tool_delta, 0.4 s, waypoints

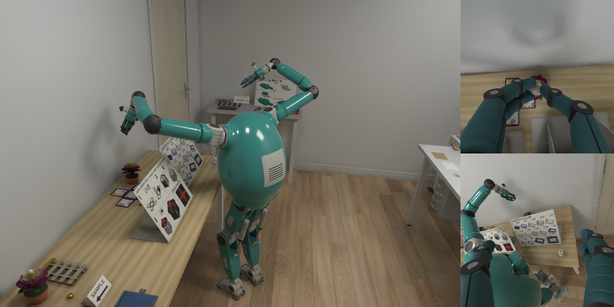R 95 514 2204, -84 50 -21, 1 40 92, 126, tips 0 -75 146, 12 74 147, -12 74 147. L -591 727 1872, -42 90 14, 31 0 95, 6, tips 0 12 146, 12 -10 146, -12 -12 146. Base. Camera 1068, 1 42 91, 100 -1 0

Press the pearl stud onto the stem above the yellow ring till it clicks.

R500501500t500500500i500500500m500500500 L483500535501492500494t500491496i500505498m500508497 B500500500
